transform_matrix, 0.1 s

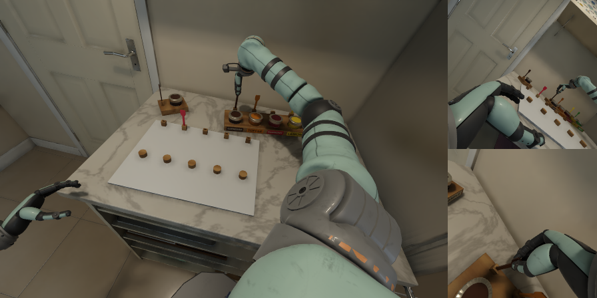R 509 -633 128, -6 1 -100, 70 -71 -5, 0, tips 13 33 105, 18 44 104, 4 44 104. L 511 1 58, -50 -86 -3, -86 50 0, 68, tips 13 1 104, 18 -80 106, 3 -80 105. Base. Head -48 41. Camera 116 -65 489, 42 -56 -72, -74 -67 9
right matrix: 0.709 0.703 -0.058 0.509 0.704 -0.710 0.007 -0.633 -0.036 -0.046 -0.998 0.128; gripper: 0.000; thumb: 0.013 0.033 0.105; index: 0.018 0.044 0.104; middle: 0.004 0.044 0.104
left matrix: -0.013 -0.864 -0.503 0.511 -0.030 0.503 -0.864 0.001 0.999 0.003 -0.032 0.058; gripper: 0.068; thumb: 0.013 0.001 0.104; index: 0.018 -0.080 0.106; middle: 0.003 -0.080 0.105
base: 0.000 0.000 0.000
head: -0.835 0.714

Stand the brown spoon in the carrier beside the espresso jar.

right matrix: 0.709 0.703 -0.057 0.509 0.704 -0.710 0.007 -0.632 -0.036 -0.046 -0.998 0.124; thumb: 0.015 0.046 0.100; index: 0.017 0.036 0.100; middle: 0.003 0.039 0.102
left matrix: -0.015 -0.864 -0.503 0.511 -0.028 0.503 -0.864 0.000 0.999 0.001 -0.032 0.058; gripper: 0.069; thumb: 0.012 0.002 0.104; index: 0.018 -0.079 0.106; middle: 0.004 -0.080 0.105
